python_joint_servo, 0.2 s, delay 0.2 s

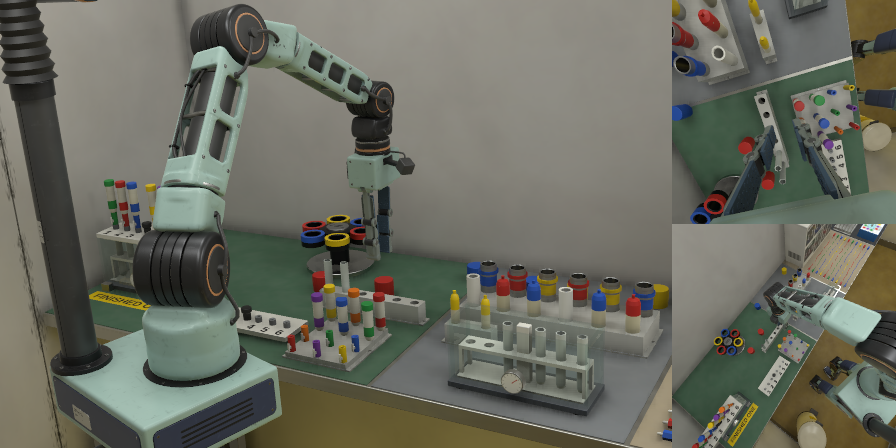R joints -32 33 -23 91 14 59 79, 540 139 1033, -1 -1 -100, -96 -27 1, 32. Torso joints 408. Base. Camera -589 -1055 1640, 62 72 -32, 74 -67 -7
arm.servo_j([-0.559, 0.584, -0.407, 1.585, 0.251, 1.034, 1.375])
arm.gripper.move(0.032)
torso.move(0.408)
base.move(0.000, 0.000, 0.000)

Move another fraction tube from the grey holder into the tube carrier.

arm.servo_j([-0.671, 0.688, -0.385, 1.410, 0.267, 1.105, 1.529])
